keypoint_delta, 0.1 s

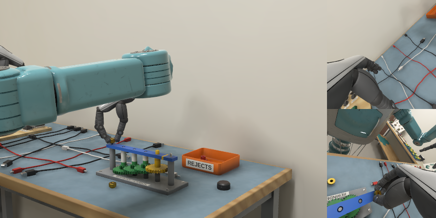R -138 276 1136, 1 100 0, -100 1 2, 8, tips 15 35 124, 24 57 125, 7 58 125. L -449 170 1288, 0 100 0, -62 0 -78, 96, tips 15 12 123, 21 -106 124, 4 -106 125. Base. Camera 375, 0 17 98, 100 1 0

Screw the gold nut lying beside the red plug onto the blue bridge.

R501500500491499496507499504t502519493i498491497m499491496 L500500500 B500500500
